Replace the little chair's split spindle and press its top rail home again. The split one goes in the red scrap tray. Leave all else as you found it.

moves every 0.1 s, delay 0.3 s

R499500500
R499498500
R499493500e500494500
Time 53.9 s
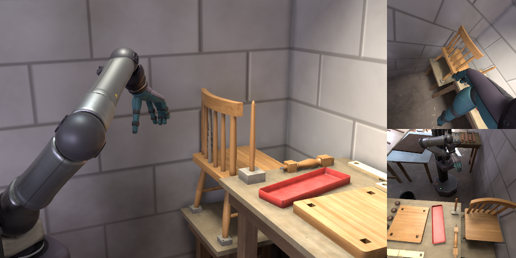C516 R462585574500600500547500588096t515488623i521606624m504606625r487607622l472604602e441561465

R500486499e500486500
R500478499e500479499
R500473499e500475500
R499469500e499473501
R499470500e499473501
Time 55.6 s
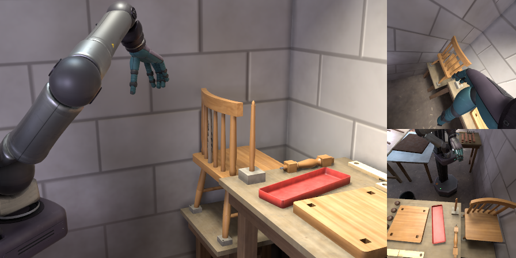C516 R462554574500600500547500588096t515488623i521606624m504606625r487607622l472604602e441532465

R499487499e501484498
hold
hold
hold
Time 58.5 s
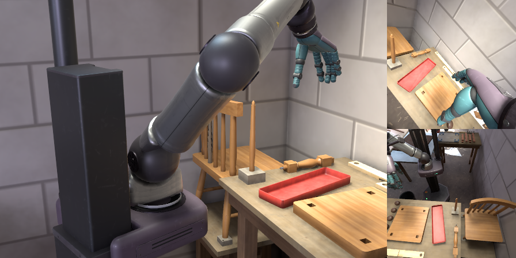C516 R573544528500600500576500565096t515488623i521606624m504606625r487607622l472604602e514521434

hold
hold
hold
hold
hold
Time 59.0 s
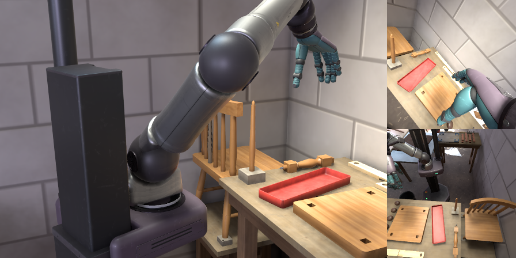C516 R573545528500600500576500565096t515488623i521606624m504606625r487607622l472604602e514521434

hold
R498499500
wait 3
R491501510t500505501i500495501m500494500r500494500l500496502
R482502521500501500500t500512501i500488501m500488500r500488500l500491505
R471504536500502500500i500486501m500488500r500488500l500492504
R463505546500503500500t500513500i500488500m500488500r500488500l500494503
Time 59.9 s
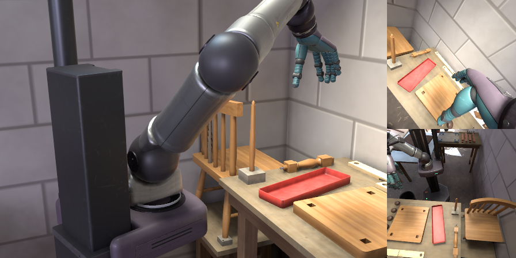C516 R572545528500600500576500565096t515489623i521604625m504605625r487605622l472603603e514520434

R458506554500503500500t500512500i500489500m500488500r500488500l501492503e494474533
R455506557500503500500t500513500i500489500m500488500r500488500l501492503e493472538
R454507558500503500500t500511500i500490500m500488500r500489500l501490502e490472543
R454507558500503500500t500512500i500495500m500498500r500495500l500492500
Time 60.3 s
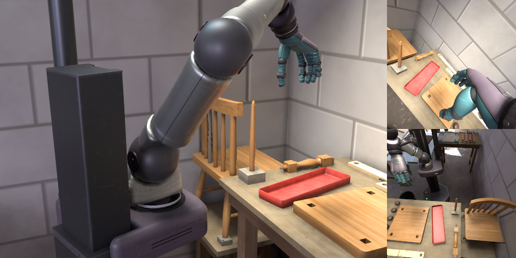C516 R563546540500600500578500563072t515503624i521589626m504591625r488591622l472595607e512515439

R454507558501503500500t500502500i500497500m500496500r500496500l500498500
R454506558501504500500t500506499i500495499m500497499l499496499
R454506558501504500500t502522495i500485497m500490498
R455507556500503500500t500506500i500496500m500498500l500496500
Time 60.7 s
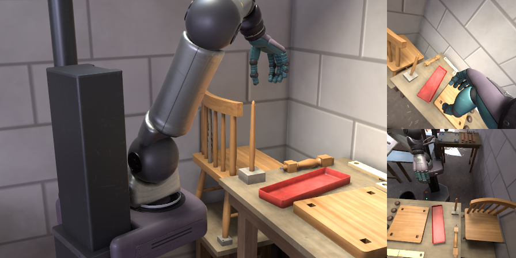C516 R546549561500600499580501560047t515517624i521579626m504581625r488580622l473583609e508505454

R463506546500502500500t500493501i500504501m500501501
R472502534501502500500e466490537
R480500524e490497524
R482500522501501500500i500502500e512501519
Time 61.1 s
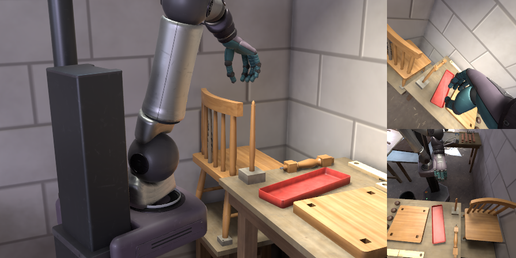C516 R530552582500600499582501557028t516529623i521570625m504575625r488578622l472580609e496496474

R482502524501501500500t500499500e526505520
R477504530500502500500e533508529
R471505536500502500500e535511538
R466506542500502500500e532514549
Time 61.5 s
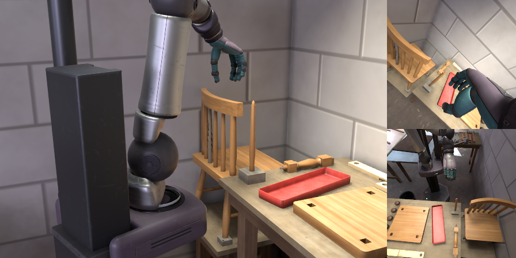C516 R523552592500600500584500555046t515516624i521577626m504577625r488578622l472580609e490493485

R461506548500502499500e525519560
R456506553500503499500e516523568
R453507557500503500500e505527574
R452507558501503500500e494529574
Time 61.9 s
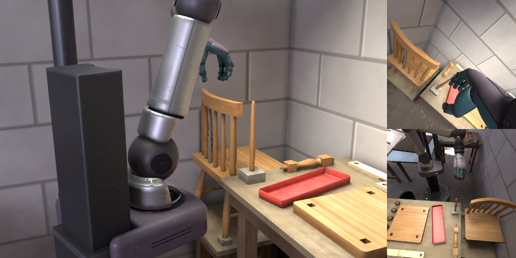C516 R513554605499600500585501553046t515516624i521577625m504577625r488578622l472580609e502497498

R453507557501503500500e483532572
R455506554501503500500e474534567
R459506548e469533559
R466505540500502500500
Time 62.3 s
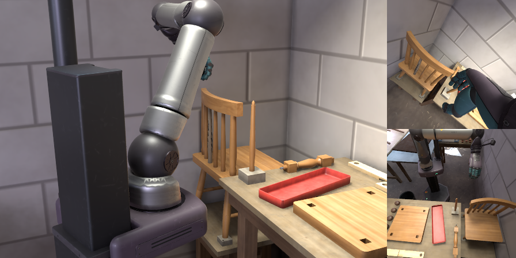C516 R497556626500600500587500549046t515516624i521577625m504577625r488578622l472580609e505506523

R474503530
R482502520501501500500
R490501510
hold
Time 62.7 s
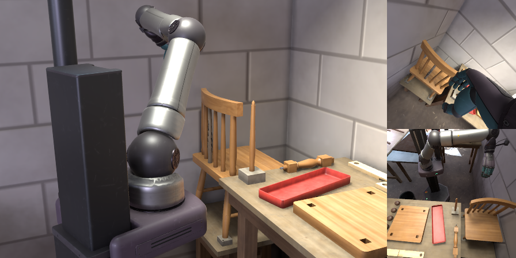C516 R483559643500600499589501546046t515516624i521577625m504577625r488578622l472580609e495517544

hold
hold
hold
hold
R501498498
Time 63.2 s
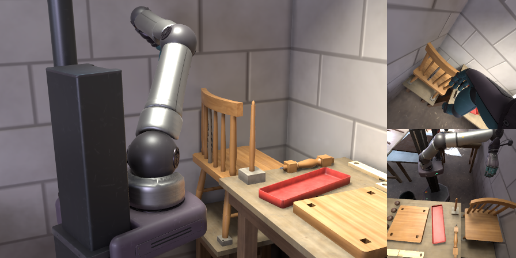C516 R479559647500600500589500546046t515516624i521577625m504577625r488578622l472580609e489522550

R501497497
hold
hold
hold
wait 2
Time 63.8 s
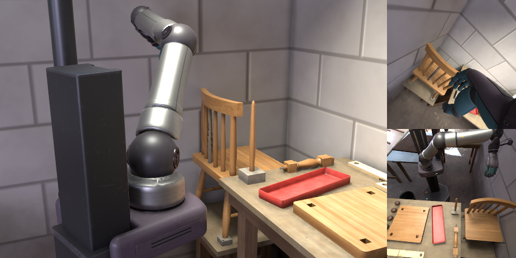C516 R480559647500600500589500546046t515516624i521577625m504577625r488578622l472580609e490521550

hold
B503503500
B512511500
R500500500 B523521500
B529526500
B526523500
B515513500
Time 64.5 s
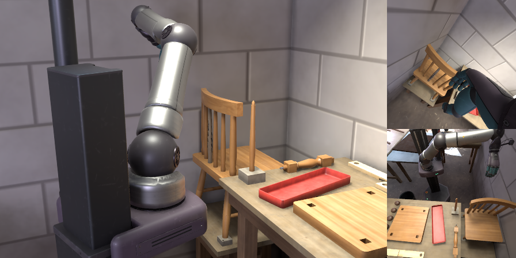C516 R480558650500600501589500546046t515516624i521577625m504577625r488578622l472580609e490522552

hold
hold
hold
hold
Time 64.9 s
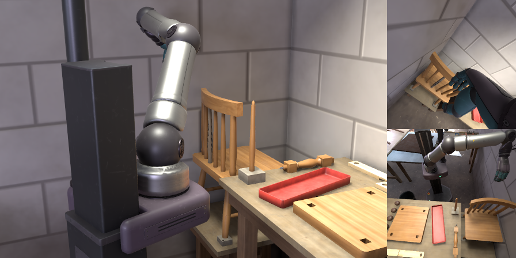C516 R482560664500600500589501546046t515516624i521577625m504577625r488578622l472580609e492522566

hold
hold
hold
R500499498
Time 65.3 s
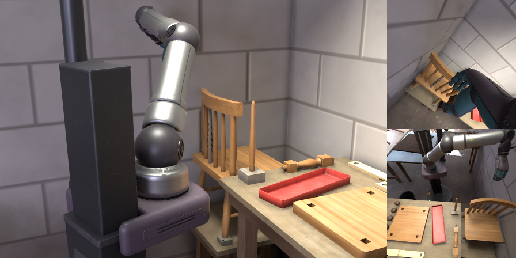C516 R482559662500600500589500546046t515516624i521577625m504577625r488578622l472580609e492521565

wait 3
R509501501500499500500
R520504504500498500500
R534509508500497500500
R543512510500496500500
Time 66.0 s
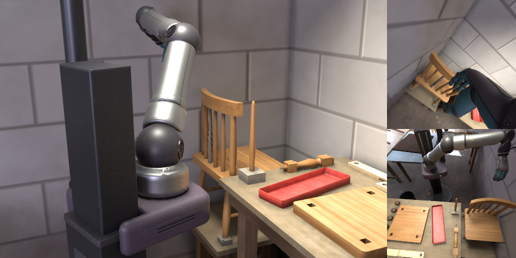C516 R482559662500600500589500546046t515516624i521577625m504577625r488578622l472580609e492522565

R548515512500496500500
R551518513501496500500
R551522514501496500500e524516505
R548527513501496500500e524518505
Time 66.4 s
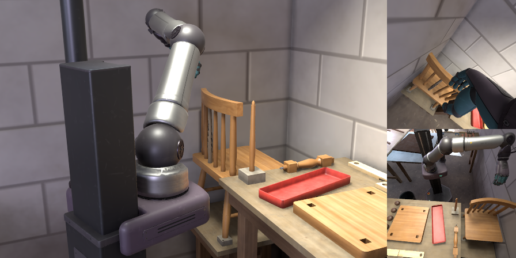C516 R492562665500600500587500549046t515516624i521577625m504577625r488578622l472580609e496523565

R538536510e522518505
R527542506e518515504
R514542502500499499500e514512503
R505538500
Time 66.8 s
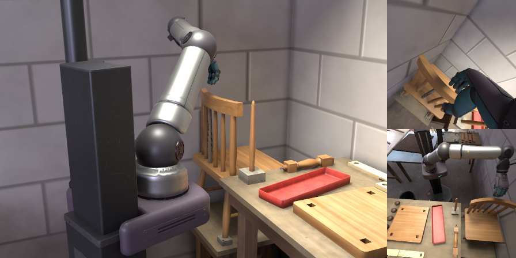C516 R510570671500600500585501553046t515516624i521577625m504577625r488578622l472580609e505527566

R500528499
R500520498
R500510498
hold
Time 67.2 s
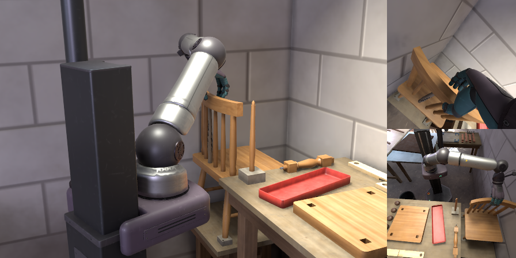C516 R517584673500600500584500555046t515516624i521577625m504577625r488578622l472580609e510532567

hold
hold
Rt500505500i500495500m500495500r500495500l500496500
hold
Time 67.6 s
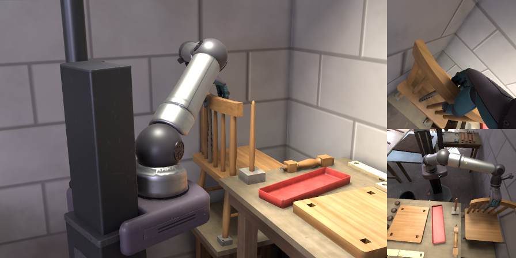C516 R517590673500600500584500554046t515516624i521577625m504577625r488578622l472580609e511533568

Rt500505500i500495500m500495500r500495500l500496500
Rt500504500i500495500m500495500r500495500l500496500
Rt500504500i500495500m500495500r500495500l500496500
Rt500504500i500495500m500495500r500495500l500496500
Rt500504500i500495500m500495500r500495500l500495500
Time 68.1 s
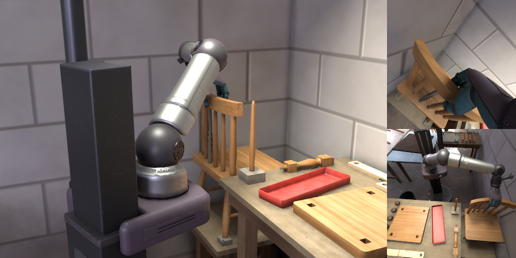C516 R517590673500600500584500555036t515521624i521572625m504572625r488573622l472575609e511533568

Rt500504500i500495500m500495500r500495500l500495500
Rt500504500i500494500m500495500r500495500l500495500
Rt499500500i500497500m500495500r500495500l500494500
Ri500499500m500495500r500495500l500494500
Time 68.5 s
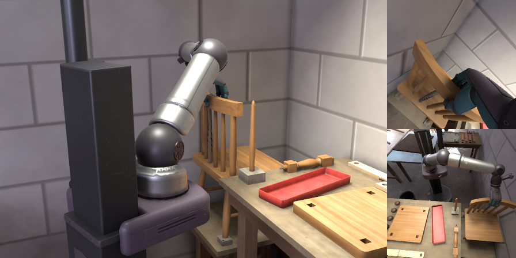C516 R517590673500600500584500555026t515525624i521567626m504566625r488567622l472571609e511533568

Rm500497500r500495500l500494500
Rt501520494i499488496m500496497r500495500l500494500
Rt504538485i499479492m500491495
Rt506548474i499472487m501487493
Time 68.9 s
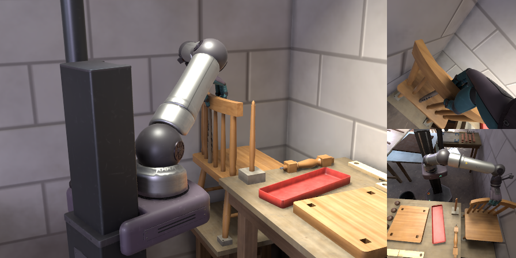C516 R517590673500600500584500554022t515525625i521564626m504561626r488561622l472564610e511533568

Rt506546475r501492496
Ri499471487m501486493r501491496l500499500
hold
Rr501492497
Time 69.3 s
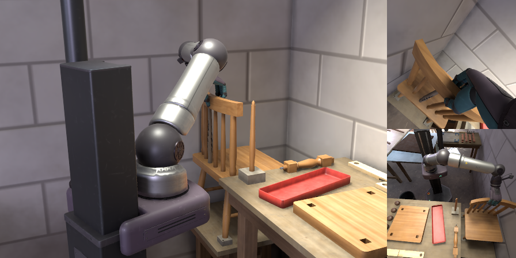C516 R517590673500600500584500555017t516529624i520563626m504561625r487558622l472558610e511533568

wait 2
R500497499
R500496499
R500493499
R500490499
R500485499
R500480499501500500500
R500477498
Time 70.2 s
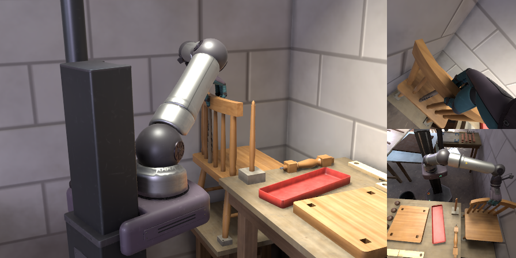C516 R517590673500600499584500555017t516529624i521563626m504560625r488557622l472557610e511533568

R500481498
R500480498
R500479498
R500481498
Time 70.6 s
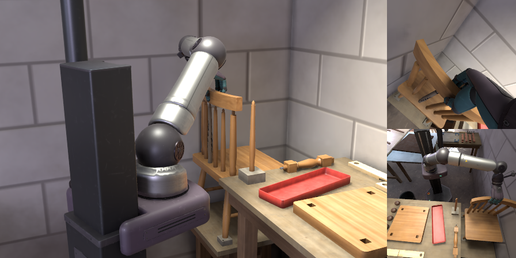C516 R517584673500600500584500555017t517530624i521563626m504560625r488557622l472557610e510531567

R500484498
R500490499
R500494499t503545476m500486494r501492496
hold
